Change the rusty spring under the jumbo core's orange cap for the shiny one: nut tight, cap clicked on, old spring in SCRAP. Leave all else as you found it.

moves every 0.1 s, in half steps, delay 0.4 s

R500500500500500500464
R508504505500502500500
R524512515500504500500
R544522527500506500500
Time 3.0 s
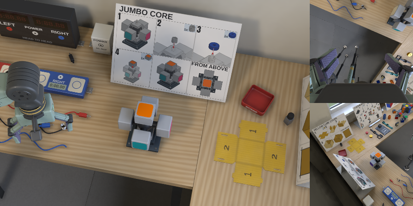C561 R431789386500600500599500516120e352770376

R563532539500510500500
R578540548500512500500
R586544555501514498500
R587546557501514498500
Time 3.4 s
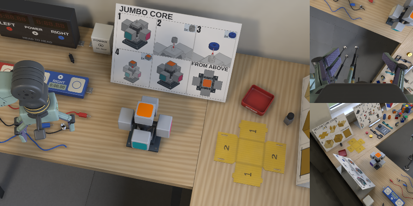C561 R436791389500600500599500514102e356771378

R585546553503514499500
R587546554503514499500
R588546555501514498500
R587548554501514498500
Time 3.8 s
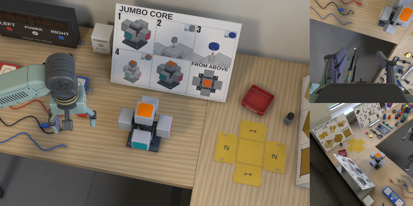C561 R453800400500600499600500504084e372776383

R585550553503514499500
R582550553504514498500
R581550552504512498500
R570548546503510499500
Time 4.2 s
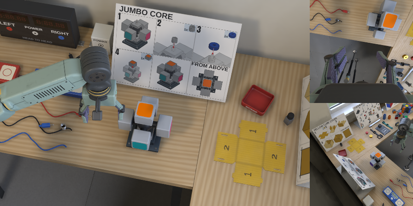C561 R471810411499600499600501494084e392782386

R559544537503510499500
R541536525502508497500
R525530516502506497500
R513518510
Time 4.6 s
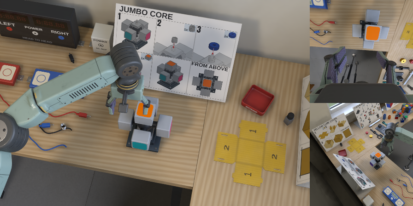C561 R487820421499600499599501485084e412788382

hold
R502502501
hold
hold
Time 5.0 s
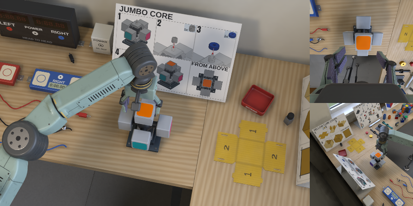C561 R494827425500600500598500480084e420792380

R497500501
R496498500 B501500499
R492498502 B501499497
R489500503500498500500 B502499496
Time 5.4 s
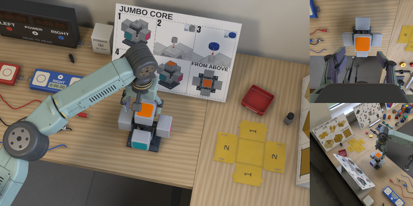C561 R494827425500600500598500480084e420792380

R486502503 B503499495
R482500503499498502500 B503499494
R479500503499496502500 B504499492
R475500503500496500500 B504498491
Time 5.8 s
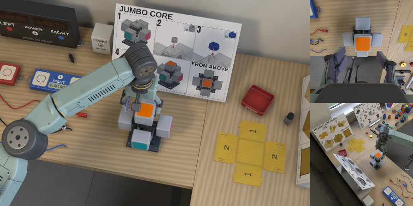C561 R494827425500600500598500480084e419791382

R471500505500496500500 B505498489
R467500508500494500500 B506498488
R466500505500494500500 B507497487
R461500506500494500500 B507497487
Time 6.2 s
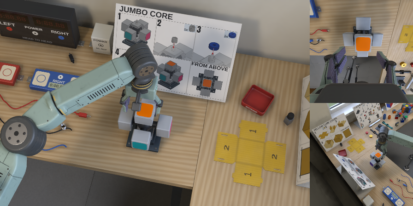C561 R493827425500600500598500480084e417791385

R461500506500494500500 B507497486
R456498506498494499500 B508497484
R454500507497494501500 B508497483
R451502507499492502500 B509496482
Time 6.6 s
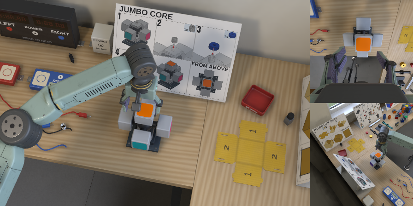C561 R493827426500600501598500481084e414791390

R451500507500492500500 B509496481
R446498507500492500500 B510496480
R443500509499492502500 B510496479
R442500511499492502500 B510496479
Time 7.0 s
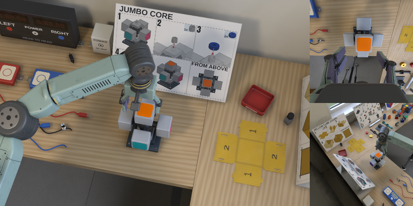C561 R493827426500600500598500481084e411791396

R441500508500492500500 B511496478
R436500508500490500500 B512495477
R435502509497490501500 B512495477
R435500509497490501500 B512495476
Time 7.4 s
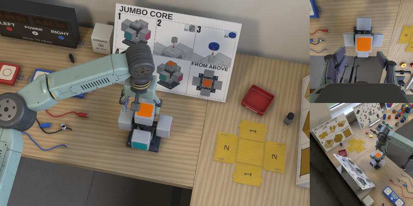C561 R493827426500600500598500481084e409790402

R435500509499490502500 B511495476
R433500510499490502500 B512495476
R431500509499490502500 B512495475
R430500511500490500500 B513495474
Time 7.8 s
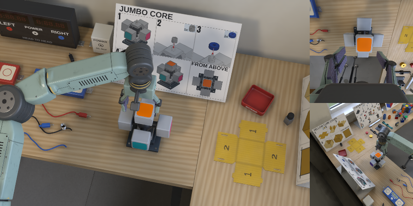C561 R493827426501600500598499481084e407790408

R430500511500490500500 B512495474
R431500509499490502500 B513495474
R431500509499490502500 B513495475
R428500510499490502500 B513494474
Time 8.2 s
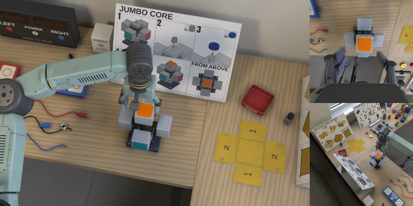C561 R492827426500600500598500481084e406790413

R430500511499490502500 B512494475
R434500508500490500500 B512495475
R433500510500488500500 B512495475
R430500511499490502500 B513495475
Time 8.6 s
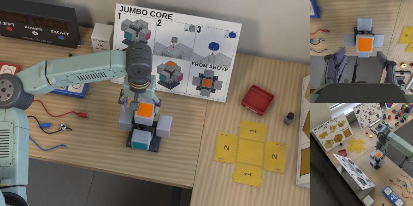C561 R492827426500600500598500481084e406791417

R434500508499490502500 B513495475
R436500508500490500500 B512495476
R435500509500490500500 B511495476
R436500508499490502500e441500485 B511495477
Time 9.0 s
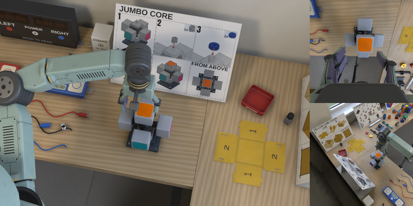C561 R492827426500600501598500481084e406792420

R441500508499492502500e444500484 B511496478
R440498510499492502500 B511496478
R443500509499492502500 B510496479
R445500506500492500500 B510496480
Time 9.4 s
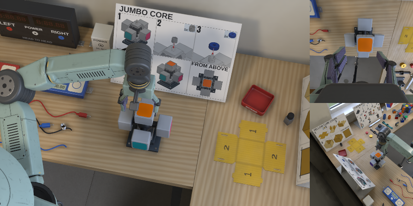C561 R492827426500600500598500482084e406793421

R445500506500492500500 B510496480
R451500507499492502500 B509496481
R454500507499492502500 B509496482
R456500506500492500500 B508497484
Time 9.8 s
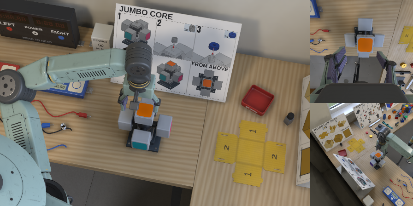C561 R492827426500600501598500481084e406794422

R458500507500494500500 B508497485
R458500507500494500500 B507497486
R464500506499494502500 B507497486
R466500505 B506498487
